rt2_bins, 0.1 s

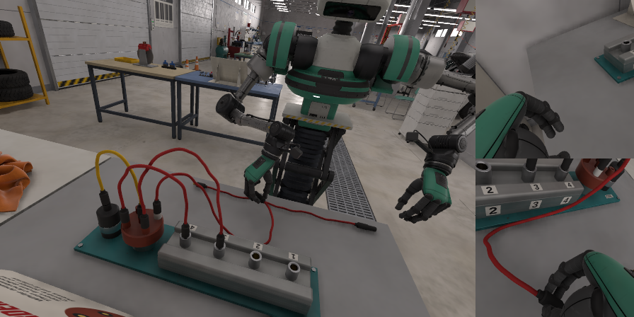R 416 -134 65, -5 27 -96, 61 -76 -24, 12, tips 15 34 123, 24 61 125, 7 61 124, -11 43 55, -22 42 51. L 410 260 143, 3 -33 -94, -100 -8 0, 25, tips 16 -27 124, 24 -67 125, 7 -66 125, -10 -40 66, -21 -39 59. Base. Camera 1018 -91 523, -85 -19 -48, -28 95 11

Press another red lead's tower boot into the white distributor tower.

0 129 144 124 125 134 115 255 128 127 129 128 128 128 128 128 128 128 128 128 128 128 128 128 128 128 128 128 128 190 128 128 128 128 128 128 128 128 128 128 128 128 128 128 128 128 128 128
